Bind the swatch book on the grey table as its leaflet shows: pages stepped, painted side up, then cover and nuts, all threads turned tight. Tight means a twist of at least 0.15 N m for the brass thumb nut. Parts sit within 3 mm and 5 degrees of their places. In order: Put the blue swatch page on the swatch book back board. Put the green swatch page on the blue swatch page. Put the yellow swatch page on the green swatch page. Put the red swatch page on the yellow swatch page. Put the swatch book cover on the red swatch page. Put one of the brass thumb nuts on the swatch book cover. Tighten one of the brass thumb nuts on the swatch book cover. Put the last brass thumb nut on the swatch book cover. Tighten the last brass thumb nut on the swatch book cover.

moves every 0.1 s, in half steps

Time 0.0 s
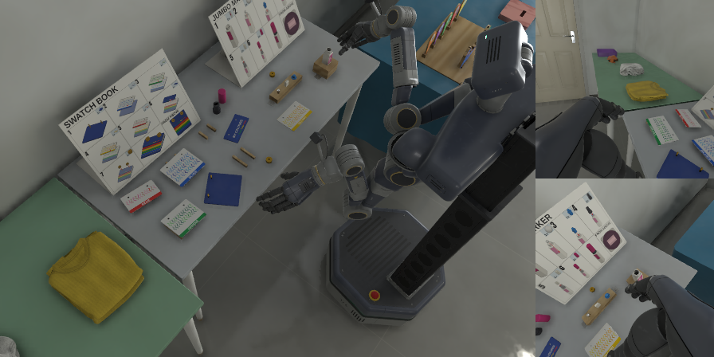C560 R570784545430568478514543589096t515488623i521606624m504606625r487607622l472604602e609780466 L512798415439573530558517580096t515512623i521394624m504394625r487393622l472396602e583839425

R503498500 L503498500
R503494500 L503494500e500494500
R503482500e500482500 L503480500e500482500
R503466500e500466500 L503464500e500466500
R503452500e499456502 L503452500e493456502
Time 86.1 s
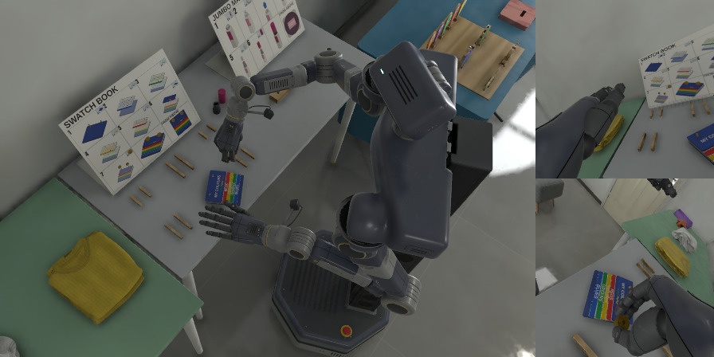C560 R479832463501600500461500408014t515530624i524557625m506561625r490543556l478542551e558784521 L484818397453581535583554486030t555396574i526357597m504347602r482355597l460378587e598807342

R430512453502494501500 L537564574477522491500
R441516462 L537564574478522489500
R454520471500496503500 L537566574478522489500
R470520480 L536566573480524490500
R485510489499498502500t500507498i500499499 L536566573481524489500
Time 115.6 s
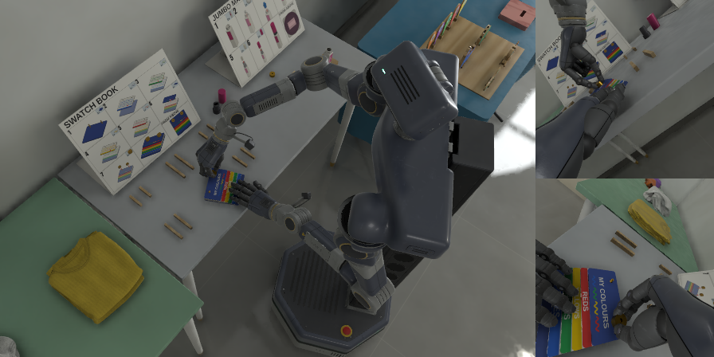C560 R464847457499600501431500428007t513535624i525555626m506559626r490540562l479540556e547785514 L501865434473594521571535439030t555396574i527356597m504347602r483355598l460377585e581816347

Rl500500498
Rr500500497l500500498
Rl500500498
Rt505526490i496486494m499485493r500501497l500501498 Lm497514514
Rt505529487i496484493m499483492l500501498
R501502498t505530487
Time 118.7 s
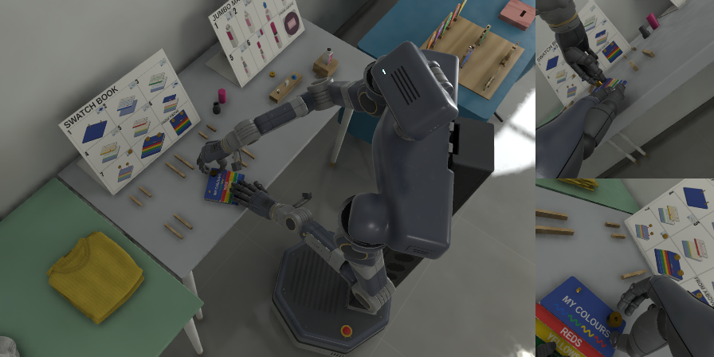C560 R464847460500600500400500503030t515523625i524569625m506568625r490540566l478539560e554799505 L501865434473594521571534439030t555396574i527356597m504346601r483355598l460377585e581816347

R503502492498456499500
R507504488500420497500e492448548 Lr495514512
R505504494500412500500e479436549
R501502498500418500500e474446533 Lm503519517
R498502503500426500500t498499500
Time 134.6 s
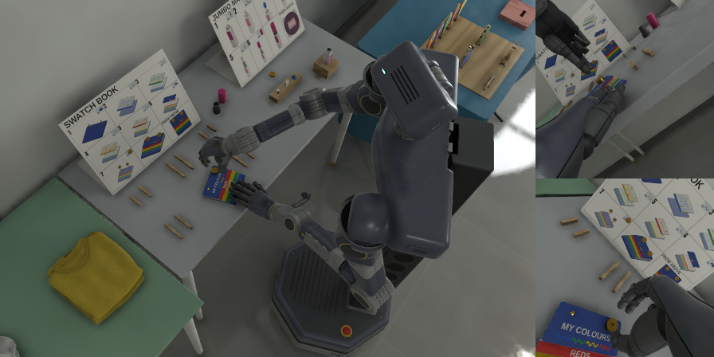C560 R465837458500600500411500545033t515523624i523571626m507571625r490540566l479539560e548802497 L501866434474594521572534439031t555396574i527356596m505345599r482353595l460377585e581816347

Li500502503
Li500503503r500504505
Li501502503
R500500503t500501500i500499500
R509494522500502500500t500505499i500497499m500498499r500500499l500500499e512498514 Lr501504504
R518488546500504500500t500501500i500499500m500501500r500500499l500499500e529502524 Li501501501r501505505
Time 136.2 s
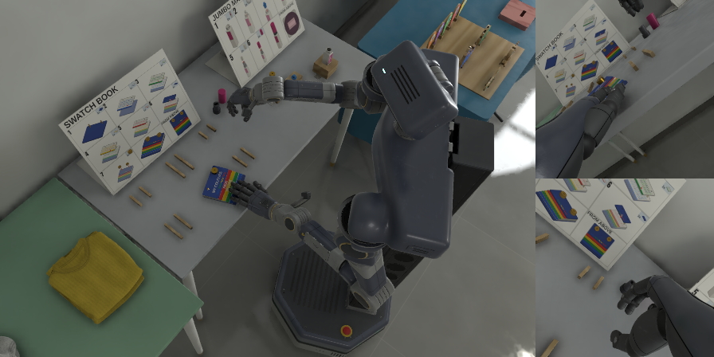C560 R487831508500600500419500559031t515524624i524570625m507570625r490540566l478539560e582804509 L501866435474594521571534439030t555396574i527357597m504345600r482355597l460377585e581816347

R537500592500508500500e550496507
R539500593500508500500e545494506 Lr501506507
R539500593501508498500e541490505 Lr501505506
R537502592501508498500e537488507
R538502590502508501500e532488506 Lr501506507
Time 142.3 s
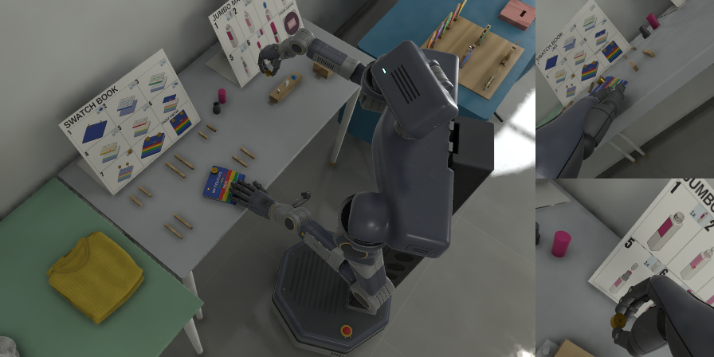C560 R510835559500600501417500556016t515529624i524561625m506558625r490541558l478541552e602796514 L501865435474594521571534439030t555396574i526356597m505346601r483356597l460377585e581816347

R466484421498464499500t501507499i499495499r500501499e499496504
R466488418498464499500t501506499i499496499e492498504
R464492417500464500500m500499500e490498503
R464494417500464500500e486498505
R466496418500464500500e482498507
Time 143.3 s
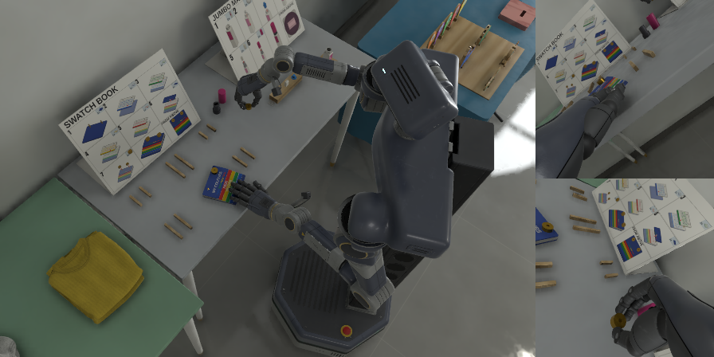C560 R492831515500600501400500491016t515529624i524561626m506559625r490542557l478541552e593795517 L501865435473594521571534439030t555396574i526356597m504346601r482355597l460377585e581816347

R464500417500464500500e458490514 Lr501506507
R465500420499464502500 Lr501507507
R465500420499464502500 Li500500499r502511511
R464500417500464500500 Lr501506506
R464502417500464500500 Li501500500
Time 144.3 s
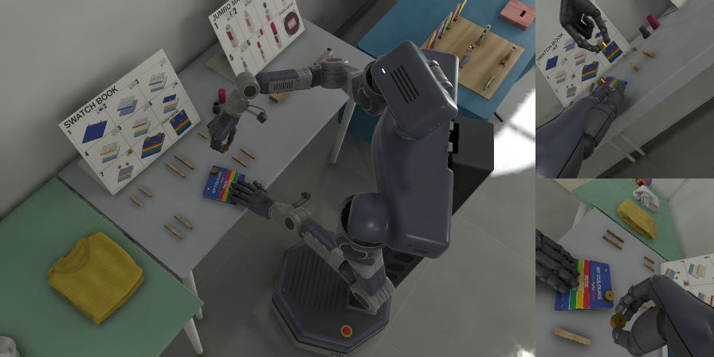C560 R473832471500600501429501429016t515529624i524561626m506559625r490542557l478541552e560789518 L501865435473594521571534439030t555396574i527357597m504346601r482356597l460377585e581816347

R466506418499464502500t501507498i499495498m500498499e429488472 Lr501506505
R466510418497466500500t501509498i499494498m500497499r500501499l500500499e428488467 Lr501503503
R468514422500466500500
R470516426500468500500 Lm497529523
R475516437500472500500
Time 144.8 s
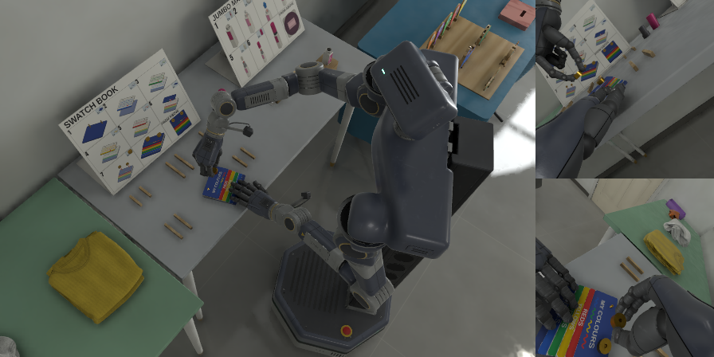C560 R464835450501600500456501410015t515529624i524561625m506558625r490543556l478541551e540786508 L501866435474594521571534439030t555396574i527357597m504346601r483355596l460377585e581816347

R480512450499478502500 Lr501503504
R488508469499486502500
R495504486500494500500t501507498m500498499 Lr500504505
Rt501505499i499495499 Lr500505506
Rl501500501 Li500501501r500505507
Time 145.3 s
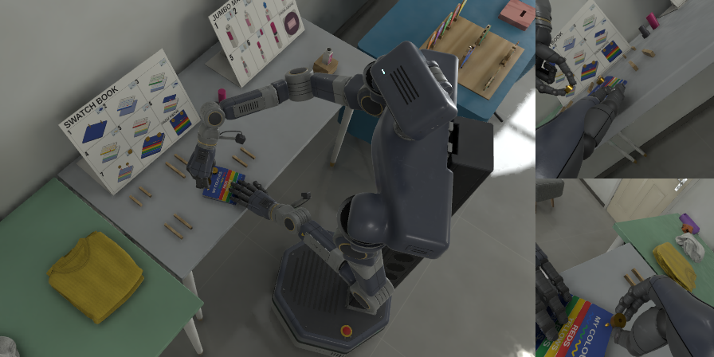C560 R461837442500600500467500406016t515529624i524561625m506558625r490543556l478541551e534785502 L501866435474594521571534439031t555396574i527356596m504345600r483354596l460377585e581816347

Rm500499500r500500501 Lr500506507
R500510497t500506498 Li500501502r500507508
R495528496
R494536495
R496532499499500502500e500506493 Li499500500
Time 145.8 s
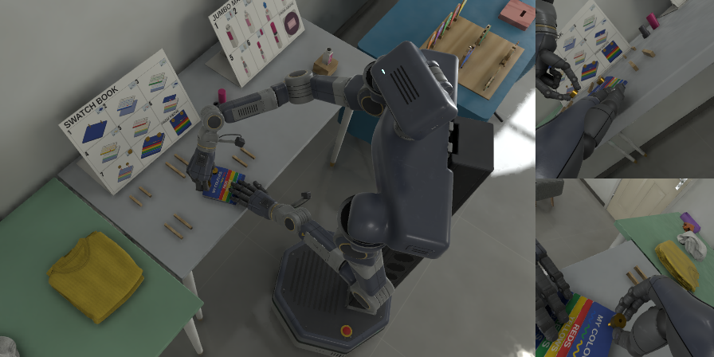C560 R460842442500600500467500406016t514529624i524561626m506559626r490543557l478541552e534787501 L501866435474594521571534439030t555396574i527356597m504346601r483355597l460377585e581816347

R498524499 Li499501501
R500516500
R500510500 Li500501501r500507507
R498508499 Li501500500m497530523
R498510499 Li501500500
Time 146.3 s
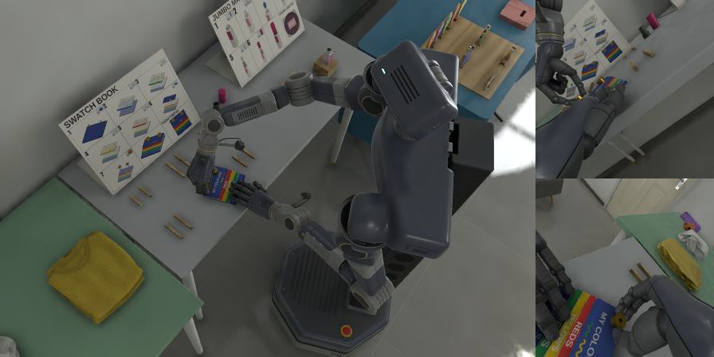C560 R460846442500600500467499406016t514529624i524561626m506559626r490543557l478541552e534788500 L501865435474594521571534439030t555396574i527357597m504346601r482355597l460377585e581816347

R500510500t502506499i499495498m500498499 Li500500501r500507507
R500506500500512500500 Li499500500
R500504500501532498500t502508499
R500504500501548498500t502509498i499494498m500498499r500500499l500500499
R500504500500554500500 Li500499499
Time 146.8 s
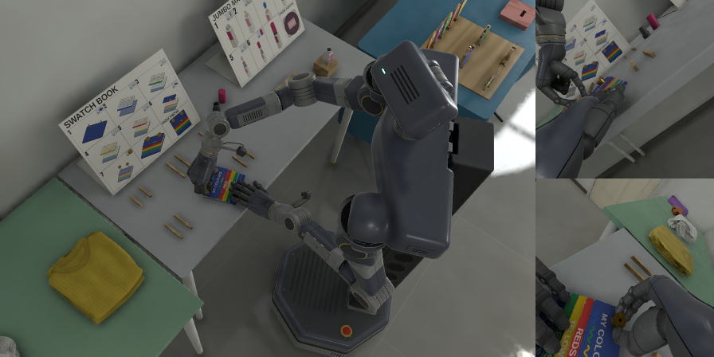C560 R460847442500600500448500414015t514529624i524561625m506558625r490543557l478541552e538790502 L501865435473594521571534439030t555396574i526357598m504346601r482355597l460377585e581816347

R500502500500542500500e521508515
R500502497500520500500r500500499 Li500499498
R500502497
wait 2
Rt502504499i499497499m500499500 Lm497529522
Rt500499500i500499500m500499500
Rt500498500i500502500m500502500 Li501499497
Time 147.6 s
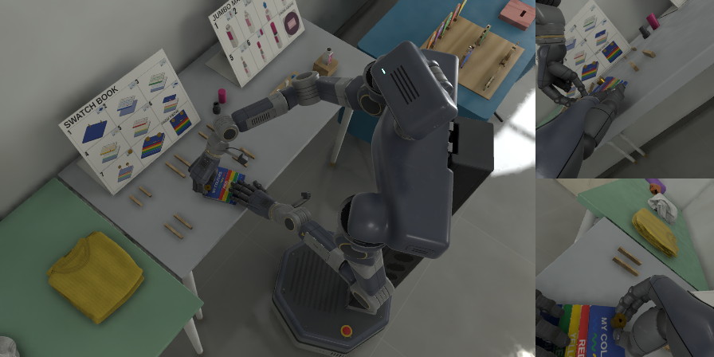C560 R460847442500600500433500426016t513528624i524561625m506558625r490543556l478541551e540791503 L501865435473594521571534439030t555396574i526357598m504346601r482355598l460377585e581816347

Rt500498500i500503500m500503500 Lm497528522
Rt500497500i500504500m500505500 Li501499497
Rt501497500i500504500m500504500 Li500499496
Ri500504500m500504500r500500501l500500501 Li500498496
Rt501501500m500506500r500500503l500500503 Li500497495
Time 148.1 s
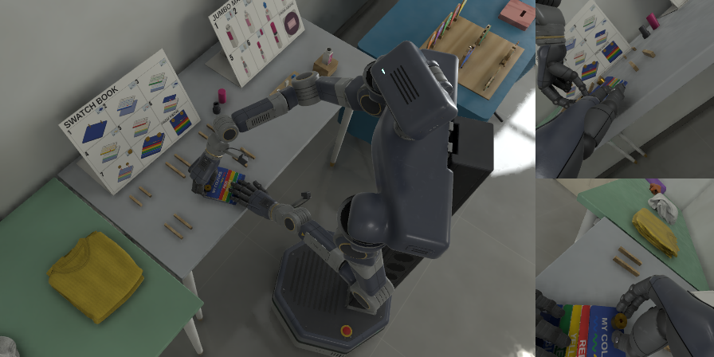C560 R460848442500600500433500426026t513524624i524566625m506564625r490543557l478541551e541791503 L501865435473594521571534439030t555396574i527356595m504346601r482355597l460377585e581816347

R491500498t501501500r500499503l500499503 Li500499500r501506507
R477498498r500498506l501498505 Li500501503
R480498490r500498505l500499503
R501500476t501502500r500499504l500500503 Li500502502
R525500469r500500502l500500502 Li500499499m498528522r500506506
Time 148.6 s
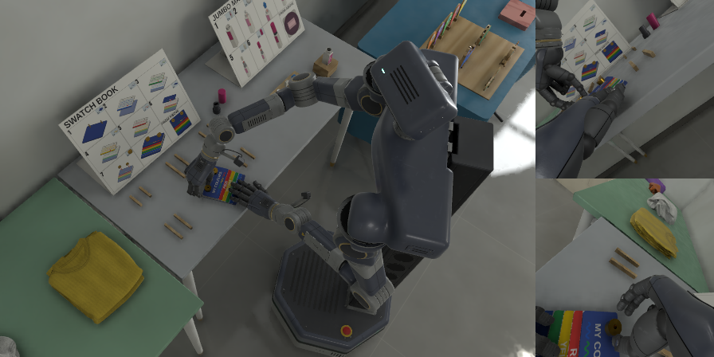C560 R457847440500600500433500426032t510521624i524567625m506568625r490541564l478540557e538790501 L501865435473594521571534439030t555396574i527356597m504346601r482355597l460377585e581816347

R541500471t505506500r500500502 Li500500499
R544502490t507508500e529510519 Li500501500r501506506
R538500526t505507500l501500501e539508528 Li500501501
R519500541t501501500e531504525 Lr501506507
R492502538t499498500e509496512 Lm498527522
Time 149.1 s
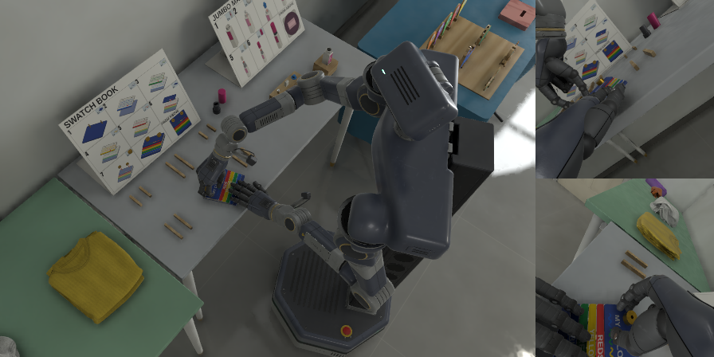C560 R466847441500600499434499425029t517528624i524567625m507576627r490541565l479539559e545793506 L501865434473594521572534439030t555396574i527356596m504346601r483355597l460377585e581816347

R469504539m499492498e490490503
R456502540m499489498e481486496 Lr500506506
R458504516m499488497e474486488 Lr500507507
R464502481 Lm497528523
R482500454i498495499m500501500 Li500501501
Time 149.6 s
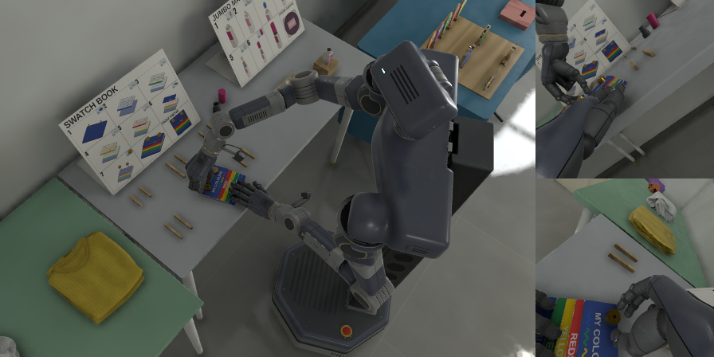C560 R457847443500600500433500426025t515526624i524568625m506564624r490541565l479540559e539790503 L501866435474594521572534439031t555396574i527356596m504345600r482355597l460377585e581816347

R504500454i499499500m500503501r500500501l500500501
R524500463m500503501 Lr501507508
R541500468t505506500 Lm498529523
R544500490t507508499i501500500
R538500526e540508530 Lr502507507
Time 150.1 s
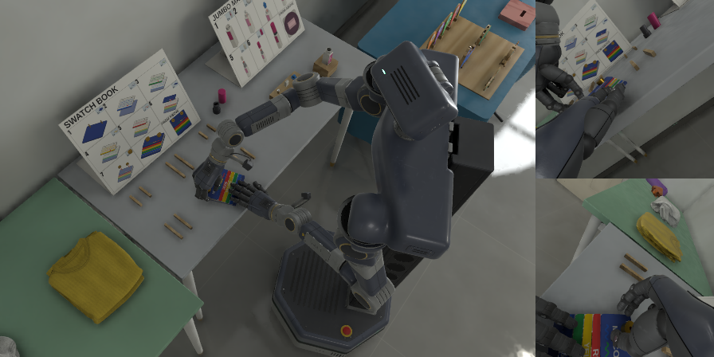C560 R464847438500600500433500426026t516526624i524567625m506567625r490541566l479539560e541792503 L501866434473594521572534439030t555396574i527357597m504346601r482355597l460377585e581816347

R520502544t500501500e531502528
R490502540e508496513 Lm499529523
R469504539e489490502
R456502540m498491498e481486496
R458502516m499489498e472486487 Lr501508508
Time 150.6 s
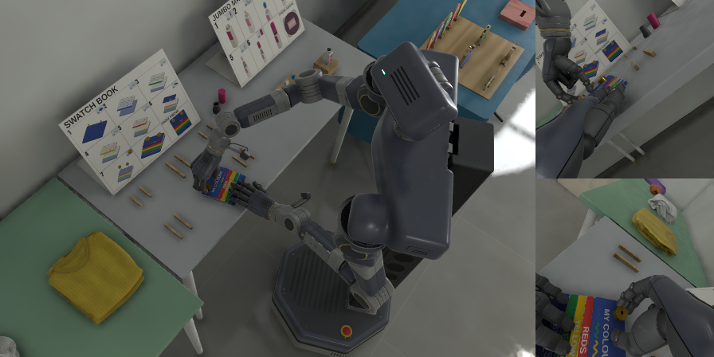C560 R460847446500600500434500425030t515526624i526573626m506568625r490541566l479539560e543791506 L500865434474594521572534439030t555396574i527357597m505346601r483355597l460377585e581816347

R461502482i498495499e465488477
R482502454i498495499m501500500e471494476
R504500454i499499500m500503500 Lm498530523
R524498463
R541500468t506506499
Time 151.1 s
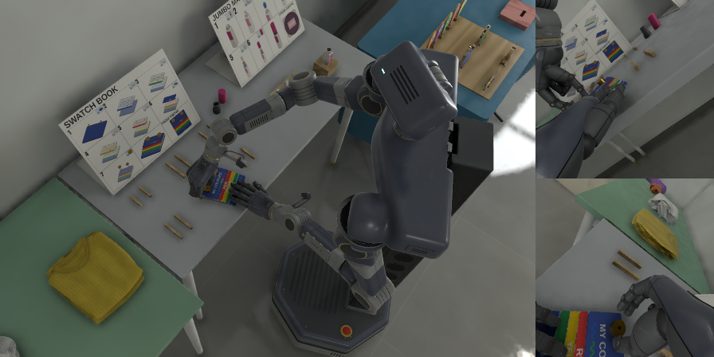C560 R460847438500600501433500426032t510520625i523567625m506568625r490541566l479539560e538790502 L501865434473594522572534439030t555396574i527357597m503346602r482356598l460377585e581816347

R544500490t508507499
R538500526t505507499
R518502543t500501500 Lm499529522
R492502538
R469502539m499494499e488484503
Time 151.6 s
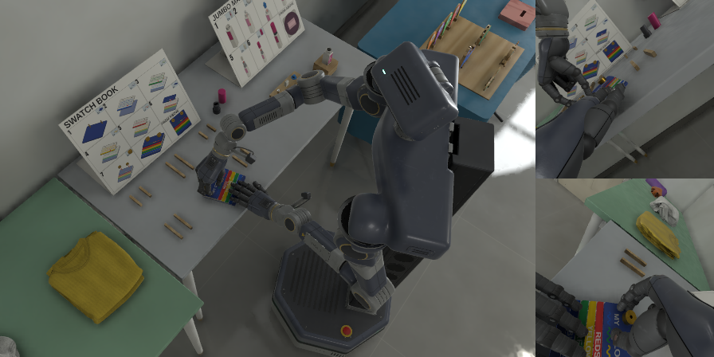C560 R465847443500600499434499425030t516527624i523567625m507575626r490541566l479539560e545792506 L500865434473594521572534439030t555396574i527357597m505346601r483355598l460377585e581816347

R455502541t499499500m499491498e478480499
R455502517m499489498e471486489 Lm498528522
R463502480m500495499e465490477 Lm497528522
R483502453i500496499m500500501e471494476
R504500454i500499500m500502501 Lr501507507
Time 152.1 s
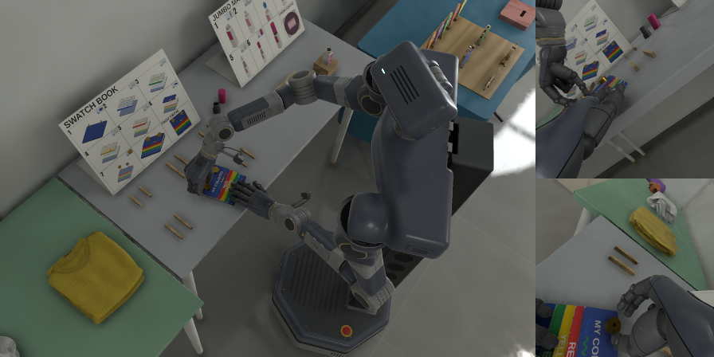C560 R456847442500600500433500426031t511521625i524567625m506566625r490541566l479539560e538789503 L501865434473594522572534439030t555396574i527357597m504346601r482356598l460377585e581816347

R526498462m500502500
R541500468t506507500i500501500
R544500490t508508500m500501500
R537502524
R518502543t501501500 Lm499527522
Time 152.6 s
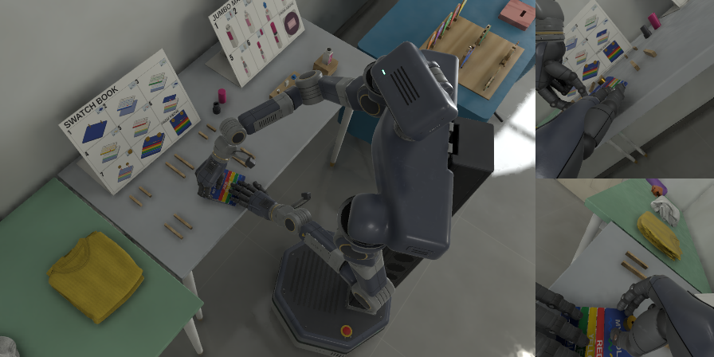C560 R466847440499600500433500426027t516527624i524568625m506570626r490541566l479539560e543792505 L501865434473594522572534439030t555396574i527357597m504346602r482356598l460377585e581816347

R490500540t499499500e508492513
R469502539e488484503
R454502538m499492498e480484497 Lr502507508
R457502515m499490497
R464502481i499495500 Lm498529523r501507508
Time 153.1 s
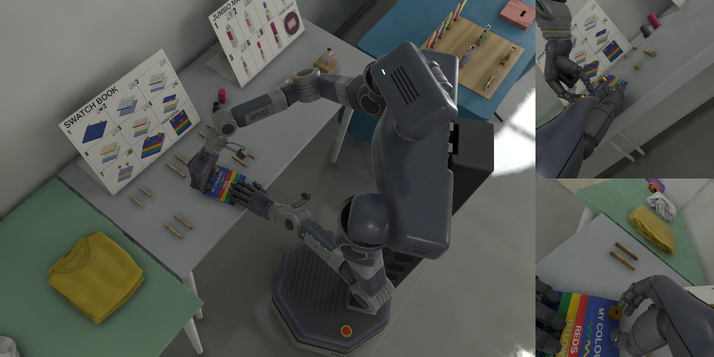C560 R458847446500600500433500426027t515526624i524570625m506566624r490541566l479539560e541789505 L501865434474594521572534439030t555396574i527357597m505346601r483355597l460377585e581816347

R483500453m499500500
R504500454i500499500m500502501
R524500463 Lr501507507
R541500468t506508500e517508510
R544500490t507509499 Lm499529523
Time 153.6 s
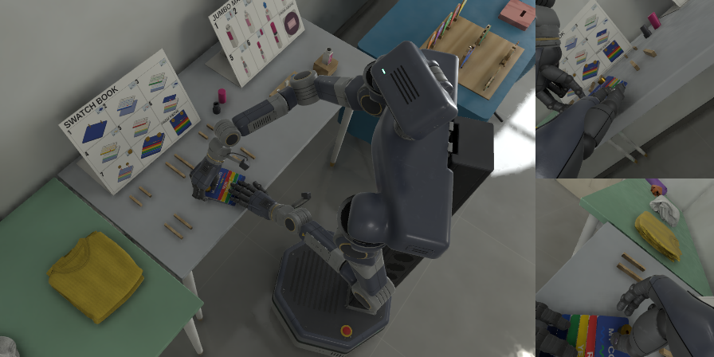C560 R462847437500600500433500425028t514524625i524568625m506567625r490541566l479539560e539790503 L501865434473594522572534440030t555396574i527357597m504346601r482355597l460377585e581816347

R538502526 Lr502507508
R518502543t500501500
R490500540t499498500
R478500531 Lm499529523
Rm499493498 Lr502508508
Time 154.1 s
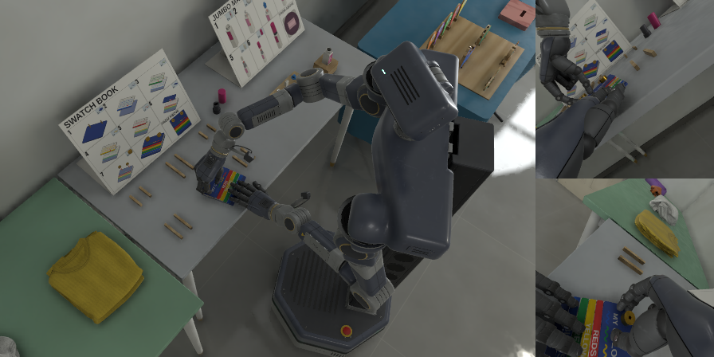C560 R464847444500600499434500425030t515526624i524568625m507574627r490541566l479539560e544791507 L500865434474594521572534439030t555396574i527357597m505346601r482355597l460377585e581816347

R493502510m498492498
Rm498490497
Rm498489497 Lr501506507
Rm499488496 Lr501507507
Rm499487496 Lr501506506
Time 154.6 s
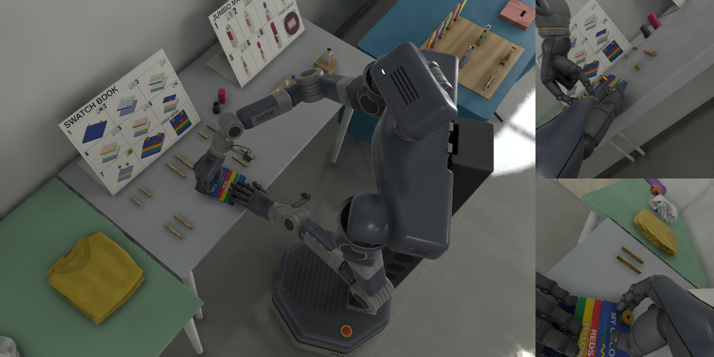C560 R463847444500600500434499425030t515526624i524568625m506574626r490541566l479539560e544791507 L500865434474594521572534439030t555396574i527357597m505346601r483355597l460377585e581816347

Rm500486496
R487500518m500485496 Lr501507507
R470500535m500484495
R462502522m499485495
R466502482e465486480
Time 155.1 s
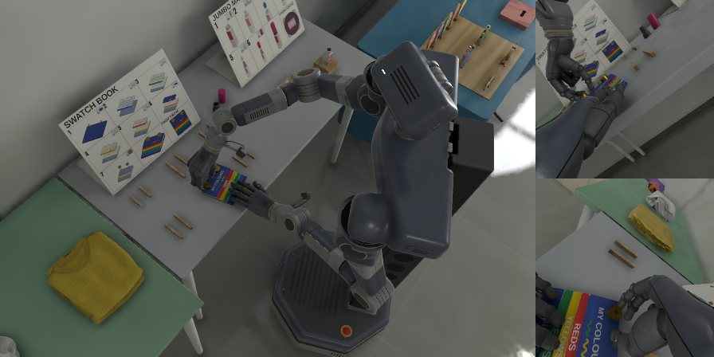C560 R458847448500600500433500426023t515526624i524569626m506558622r490541566l479539560e541790506 L501865434474594521572534439030t555396574i527357597m505346601r482355597l460377585e581816347

R482500454m500505502e468488479 Lm497529523
R504500454m501510504
R526500462
R541500468t506507500
R544500490t508509500m500502500 Lr502507507
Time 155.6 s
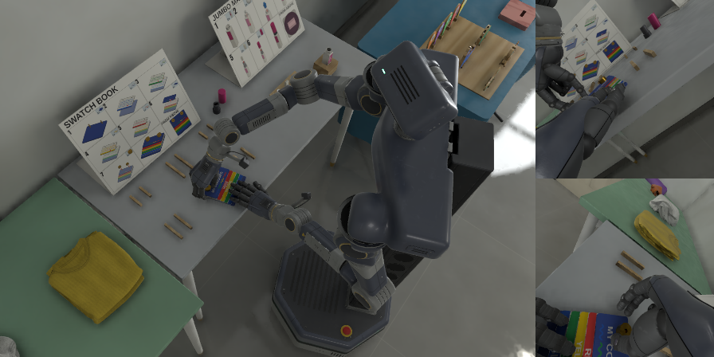C560 R462847438500600500433500425029t514524625i524568625m507567625r490541566l479539560e539789504 L501865434473594522572534439030t555396574i527357597m504346601r482355597l460377585e581816347

R535500526
R518502543t500501500
R492502538 Lm498529522
R469502539m499494499e488486503 Lr502507508
R456502540t499499500m498492498e478482499
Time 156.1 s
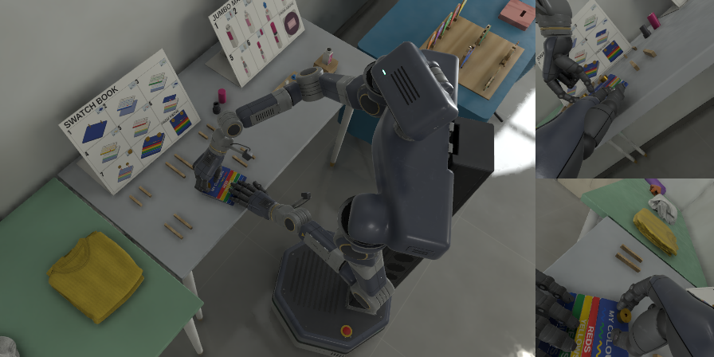C560 R462847446500600500434500425030t516527625i525570626m507573626r490541566l479539560e544790507 L500865434474594521572534439030t555396574i527357597m505346601r483355597l460377585e581816347

R457502515m498490498e472486487
R463502480e466490475
R482500454i499496499m501500500e471494476 Lr501507507
R504500454i500499500m501502501e489500487
R526500462e507506500
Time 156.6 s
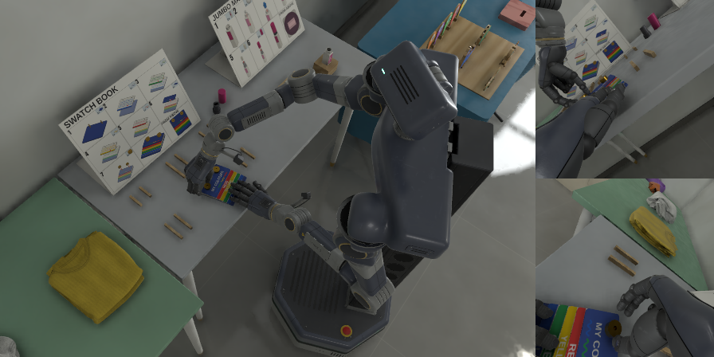C560 R457847441500600501433500426032t509520625i524567625m506567625r490541566l479539560e537788503 L501865434473594522572534439030t555396574i527357597m504347602r482356598l460377585e581816347

R541500468t506507499e518510509 Lm498528522
R544500490t508508499
R537500524t506508499 Lr503506506
R518502543t501501500
R492502538t499499501
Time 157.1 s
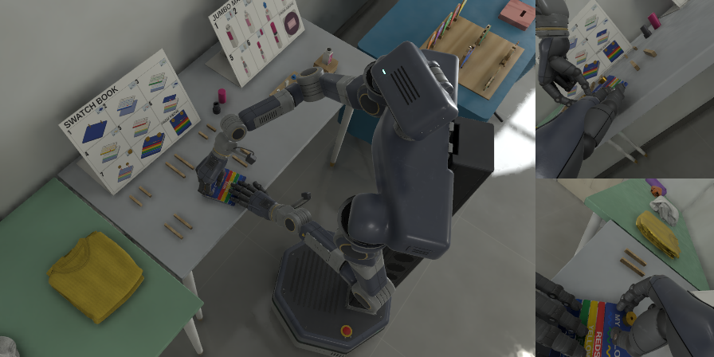C560 R465847443500600499434499425028t517528624i524567626m508574627r490541566l479539560e544790507 L501865434473594522572534439030t555396574i527357597m504346601r482355598l460377585e581816347

R469502539m499494498 Lm499527522
R456502540t499499500m498492497
R458502516m498491497
R464502478e464486478 Lm497528523
R483500453i499496499m500500501e468488479
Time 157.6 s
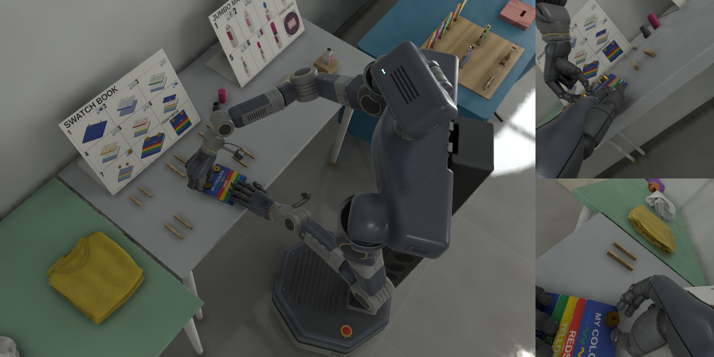C560 R456847445500600500433500425027t515525624i524568626m505566624r490541566l479540560e539788505 L501866434474594521572534439030t555396574i527357597m505346601r483355597l460377585e581816347

R504500454i499499500m501502501
R524500463 Lm497529523
R540500470t506507500i500501500
R544500490t508508500
R539500524t505508499
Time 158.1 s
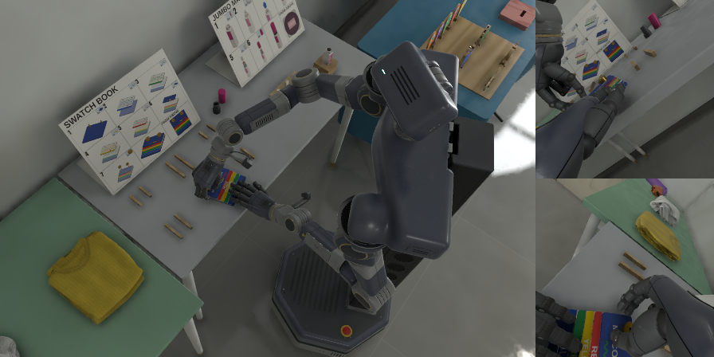C560 R464847439500600500433500426026t516526625i524568625m506568625r490541566l479540560e540789505 L501865434473594522572534440030t555396574i527357597m504346601r482355597l460377585e581816347

R518500543t500501500
R490502540 Lm499529523
R467504538t498498500e489488502
R454502538m498492498e480484497
R457502515m498490498e474486488 Lr501507508
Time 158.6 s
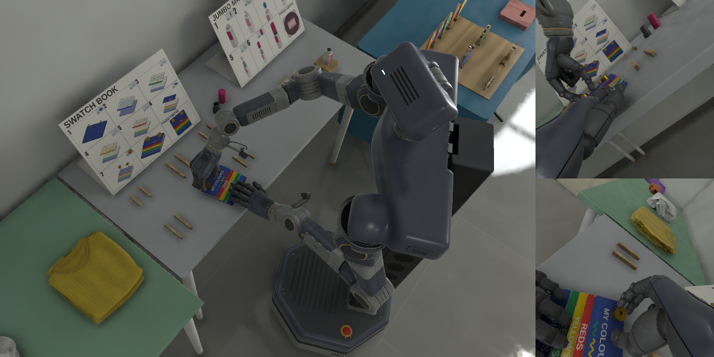C560 R459847448500600500433500425029t515526624i525572626m506568625r490541566l479539560e542789507 L500865434474594521572534439030t555396574i527357597m505346601r483355597l460377585e581816347

R464502481i499495499m499495499e466490475 Lm497529522
R483500453m500501500e472494474
R506498452i500499500
R524500463 Lr502506506
R540500470t507507499 Lm498528522
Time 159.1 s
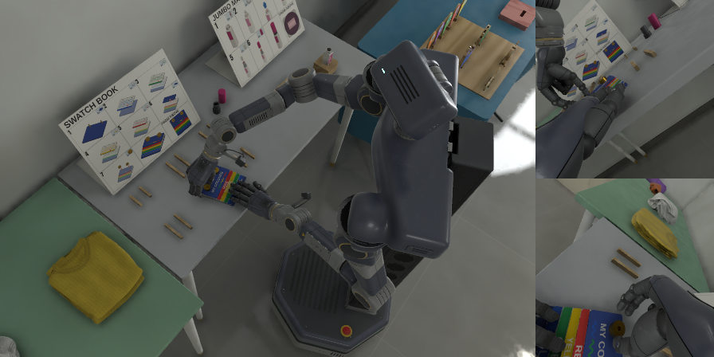C560 R459847440500600501433500426033t510519625i524568625m506568625r490541566l479540560e537788504 L501865434473594522572535440030t555396574i527357597m503347602r482356598l460377585e581816347

R544500490t509509499
R539500524 Lm499528522
R518500543t500501500e531500528
R492502538 Lm499528522
R467504538t498498501
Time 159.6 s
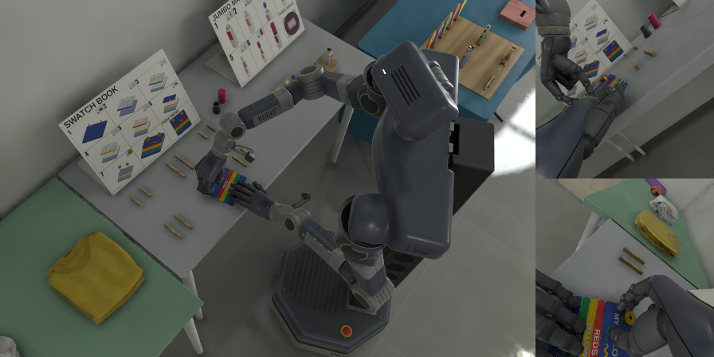C560 R464847445500600499434499425029t516527624i524568625m507574626r490541566l479539560e544789508 L501865434473594521572534439030t555396574i527357597m505346601r483355597l460377585e581816347

R456502540m499492498
R458502516m499491498
R463502480
R483500453i499495499m500500501
R506500452i500499500m500502501e485496489 Li500500499m498528522
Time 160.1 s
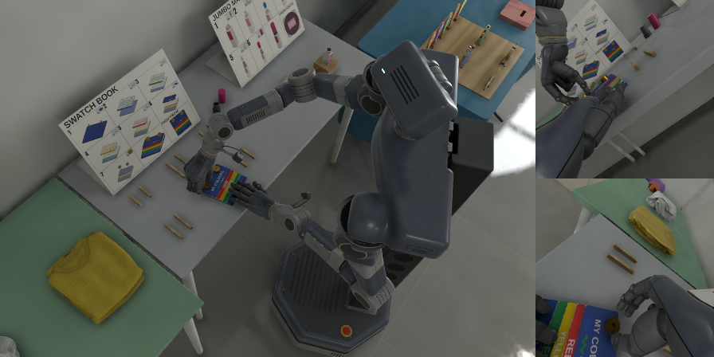C560 R456847443500600500433500426031t511521625i524567625m506566625r490541566l479540560e537787504 L500865434473594522572534439030t555396574i527357597m504346601r483355597l460377585e581816347

R524500463 Lr501506507
R540500470t507507499i500501500
R544500490t509509499 Lm499527522
R537500524t506508499 Li500500501
R518502543t500501500
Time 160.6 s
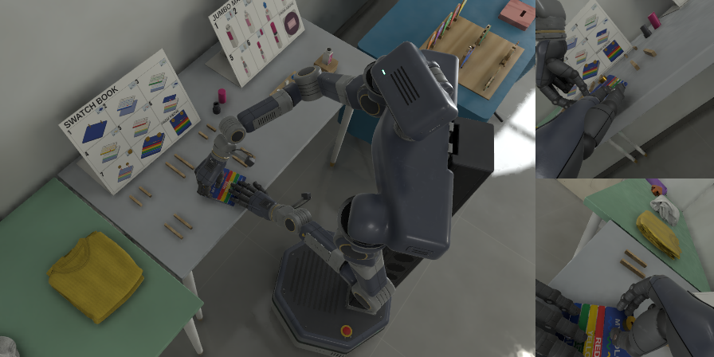C560 R465847442500600500433500426026t517528624i524568625m506570626r490541566l479540560e542789507 L501866434473594522572534439030t555396574i527356596m504346601r482355597l460377585e581816347

R492500538 Lr502507507
R479502532
Rt499499500m499493498 Lm499528523r502507507
R495502511m499491497 Lr501507507
Rm499489497
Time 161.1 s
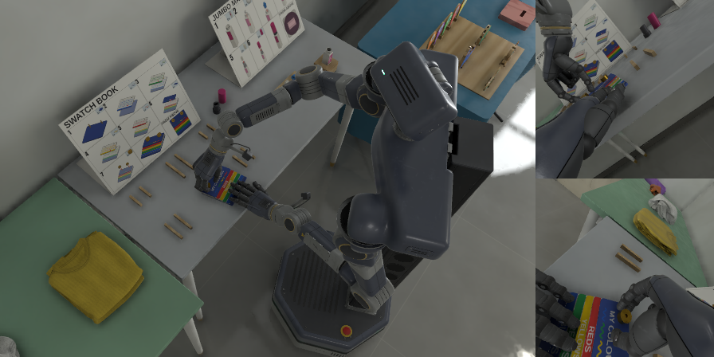C560 R463847446500600500434500425030t515526624i524568625m506574627r490541566l479540560e543789508 L500866434474594521572534439030t555396574i527356597m505346601r483355597l460377585e581816347

Rm499488496
Rm500487496 Lm498529523
R491502513m500486496e493492502
R475502524m500485495e486488499
R464500516m499485495e477488488 Lm497530523
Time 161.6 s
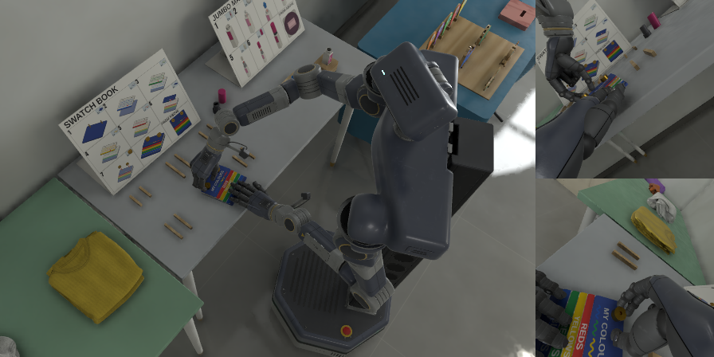C560 R460847448500600500433500425027t515526624i525573626m506563623r490541566l479540560e542788508 L500866434474594521572534439030t555396574i527356597m505346601r483355597l460377585e581816347

R466500482i499495499e468490476 Lr501507508
R480500456i499495499m500504502e469494475
R503500452i500499500m500508503e486500485 Lr501507507
R523500462m500508503e504504498
R539502467t505507500e517510507 Lm499529522
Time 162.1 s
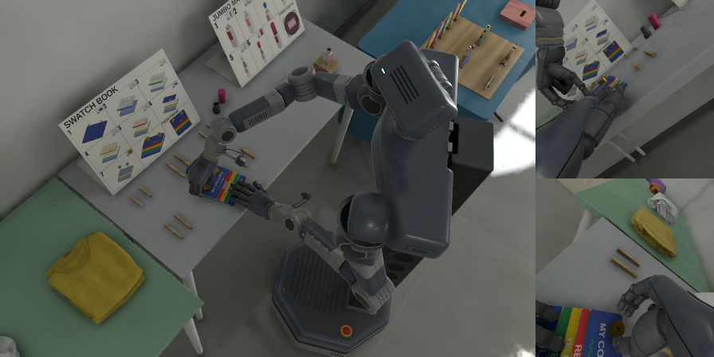C560 R459847440500600501433500426033t510519625i524568625m506566625r490541566l479540560e537787504 L501865434473594522572535439030t555396574i527357597m503347602r481356598l460377585e581816347

R544502488t507508500m500502501e527512517 Lr502506506
R538500523t505508499e537508527
R521500543t501501499e534504528 Lr502506506
R493500540t499499500e512498514 Lm500528522
R470502538e492492501 Lr502506507
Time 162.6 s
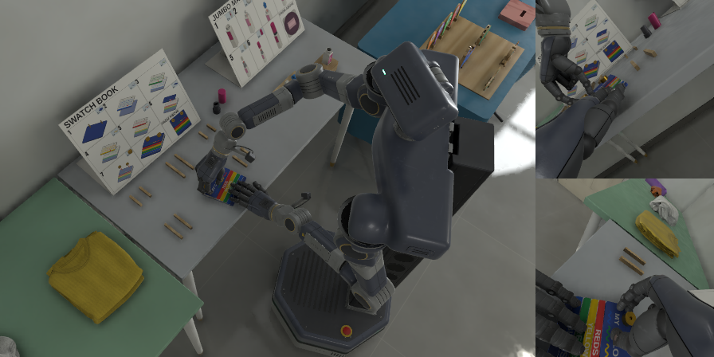C560 R464847444500600499434499425029t516527624i524568625m507574627r490541566l479540560e543788509 L500865434473594522572534439030t555396574i527357597m505346601r482355597l460377585e581816347

R456502540m499492498e484488495
R456502520m499491497
R462502484m500493498 Lr501507507
R480500456m500499500 Lr501506506
R503500452m500502501
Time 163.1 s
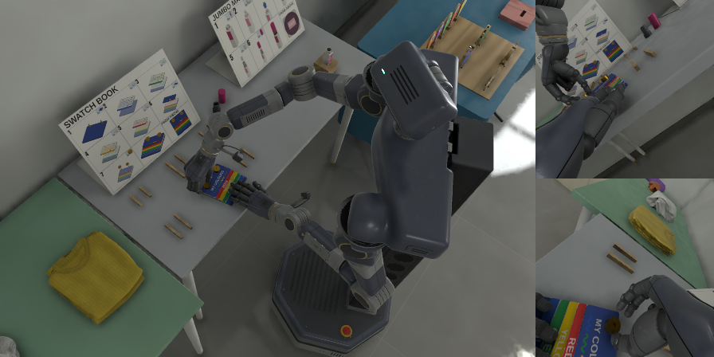C560 R456847443500600501433501426032t511520625i524568625m506565625r490541566l479540560e537786504 L500865434473594522572534439030t555396574i527357597m504346601r482355597l460377585e581816347

R524500461 Lr501507507
R539500467t506508499e515506511
R541500488t508510499m500501500e525506521
R538500523t505508499e536506529
R517500537t500501500 Lr502506506
